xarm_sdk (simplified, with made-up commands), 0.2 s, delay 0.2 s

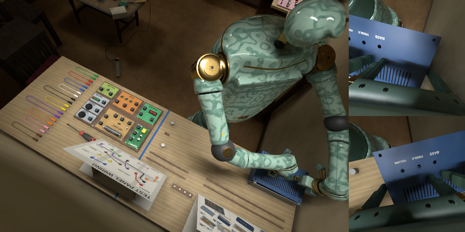R 406 103 97, -3 20 -98, 62 77 14, 110. L 502 226 97, -20 -2 -98, 59 79 -13, 110. Base. Camera 464 -503 1034, -42 17 -89, 20 98 10
right.set_servo_cartesian([406.1, 102.5, 97.0, 171.8, -8.6, 142.2])
right.set_gripper_position(850)
left.set_servo_cartesian([501.7, 226.3, 97.5, -172.2, -8.5, 142.0])
left.set_gripper_position(850)
base.move(0.0, 0.0, 0.0)

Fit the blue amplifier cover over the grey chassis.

right.set_servo_cartesian([411.1, 110.0, 96.8, 171.8, -8.5, 142.1])
left.set_servo_cartesian([496.1, 219.4, 97.6, -172.2, -8.5, 142.0])
base.move(0.1, 0.1, 0.0)
